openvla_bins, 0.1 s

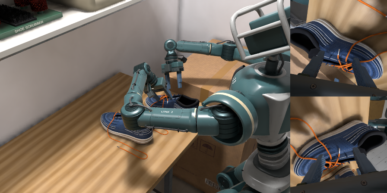R 149 -53 1453, 10 99 5, 71 -4 -70, 62. L 92 5 1379, 51 57 64, -84 16 52, 62. Base. Camera 919, -3 -82 -57

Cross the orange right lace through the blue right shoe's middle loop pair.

128 130 129 128 128 128 144 129 130 130 129 131 129 144 128 128 128
